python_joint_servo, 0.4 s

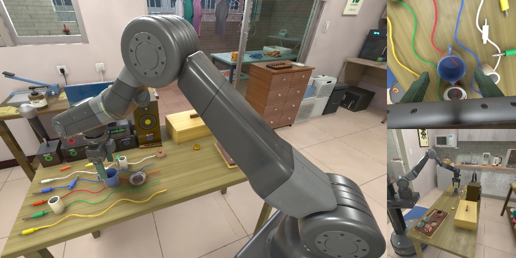R joints -30 58 58 0 64 153, 648 267 89, 0 0 -100, 84 -54 0, 77. Torso joints 449. Base. Camera 71 342 574, 65 -54 -54, -63 -77 1
arm.servo_j([-0.529, 1.017, 1.012, -0.005, 1.110, 2.668])
arm.gripper.move(0.077)
torso.move(0.449)
base.move(0.000, 0.000, 0.000)

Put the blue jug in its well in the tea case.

arm.servo_j([-0.531, 1.065, 1.020, -0.006, 1.056, 2.679])
